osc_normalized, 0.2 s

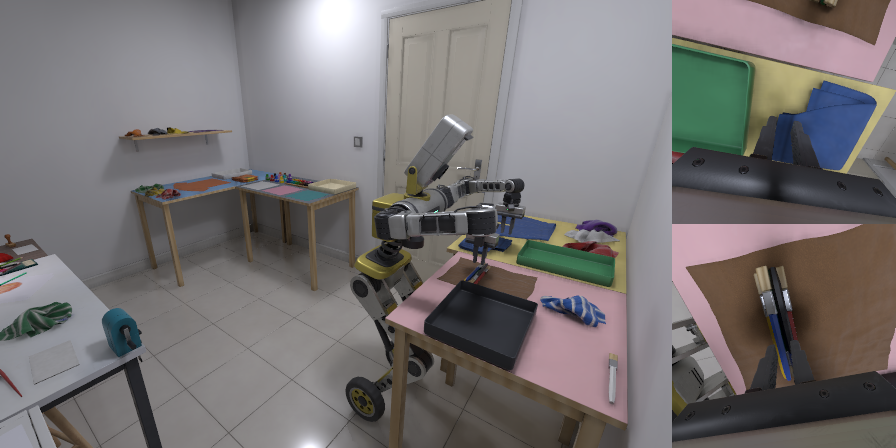R 274 112 833, 1 0 -100, 100 1 1, 20. L 296 393 882, 0 0 -100, -100 0 0, 21. Base. Camera 621 -1159 1429, -62 71 -34, 76 65 -2

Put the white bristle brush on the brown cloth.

[0.082, -0.103, 0.039, 0.000, -0.039, -0.005, 0.64, 0.000, 0.000, 0.000, 0.000, 0.000, 0.000, 0.61, 0.000, 0.000, 0.000]
